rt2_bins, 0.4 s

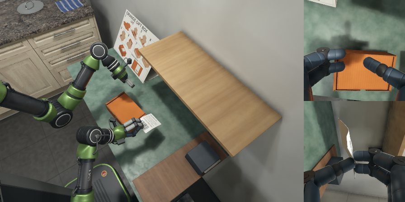R 480 -7 207, 98 -14 -17, 18 4 98, 0, tips 0 -7 129, 12 6 130, -12 6 130. L 554 247 192, 31 -3 -95, 12 -99 7, 26, tips 0 22 130, 12 -21 131, -12 -21 131. Base. Camera 329 -291 925, 31 43 -85, 83 -56 1

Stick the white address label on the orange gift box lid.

0 129 128 132 128 128 128 255 128 128 128 128 128 128 128 128 128 128 128 132 128 128 128 203 128 128 128 128 128 128 128 128 128 128 128 128
